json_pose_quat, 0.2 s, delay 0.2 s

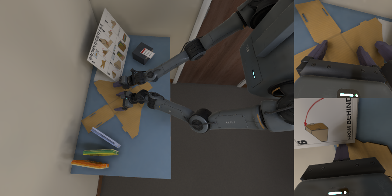R 751 -62 847, 85 1 -53, -53 -4 -85, 0. L 719 63 843, 79 0 -61, 0 -100 0, 94. Base. Camera 529 421 1828, 0 -38 -93, -100 -5 2
{"right": {"position": [0.751, -0.062, 0.847], "rotation": [0.339, -0.633, 0.604, -0.347], "gripper": 0.000}, "left": {"position": [0.719, 0.063, 0.843], "rotation": [0.002, 0.898, -0.002, 0.441], "gripper": 0.094}, "base": [0.000, 0.000, 0.000]}

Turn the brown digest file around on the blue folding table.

{"left": {"position": [0.709, 0.065, 0.819], "rotation": [0.000, 0.899, -0.003, 0.439]}}
